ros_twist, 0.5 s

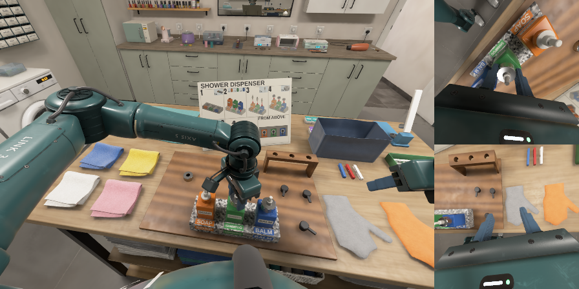R 404 -330 241, 43 6 -90, 16 -99 2, 55. L 385 -1 139, -1 0 -100, 85 53 -1, 35. Base. Camera 112 12 575, 74 11 -66, 14 -99 0

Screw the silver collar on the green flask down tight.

right_twist: {linear: {x: 0.000, y: 0.000, z: 0.000}, angular: {x: 0.00, y: 0.00, z: 0.00}}
right_gripper: {position: 0.055}
left_twist: {linear: {x: 0.000, y: 0.000, z: 0.000}, angular: {x: 0.01, y: 0.00, z: 0.68}}
left_gripper: {position: 0.047}
cmd_vel: {linear: {x: 0.000, y: 0.000}, angular: {z: 0.000}}
